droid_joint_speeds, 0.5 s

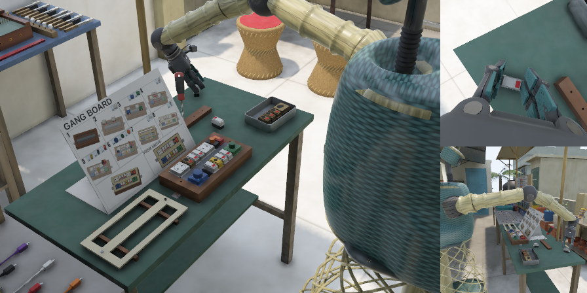R joints 104 19 17 50 -42 -86 -27, 876 -462 849, -45 -28 -85, -54 84 1, 41. Torso joints 641. Base. Camera -110 1146 1905, 39 -71 -59, -88 -47 -2

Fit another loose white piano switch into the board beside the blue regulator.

[0.31, 0.08, -0.02, 0.44, -0.09, 0.08, 0.10, 0.72, 0.000, 0.000, 0.000, 0.000]
